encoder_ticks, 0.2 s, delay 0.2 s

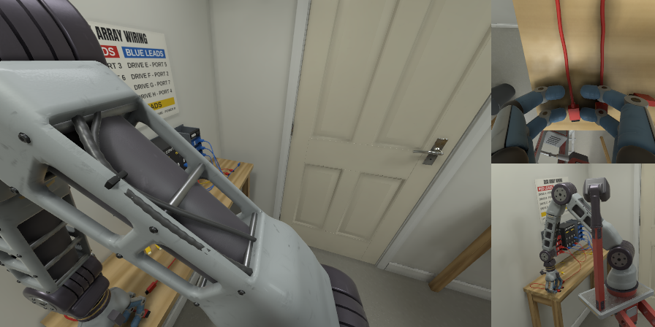R joints -39 36 127 0 22 96, 598 260 819, -6 -5 -100, 54 -84 1, 20, tips 19 -18 130, 18 18 130, -18 17 130, -18 -18 130. Torso joints 419. Base. Camera 276 132 1414, 65 -56 -51, -65 -76 0
1603,2461,3488,2049,2295,3142,20,19,-18,130,18,18,130,-18,17,130,-18,-18,130,419,0,0,2048

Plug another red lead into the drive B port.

1605,2463,3490,2059,2290,3130,7,19,-12,130,18,10,130,-18,14,130,-18,-13,130,419,0,0,2048
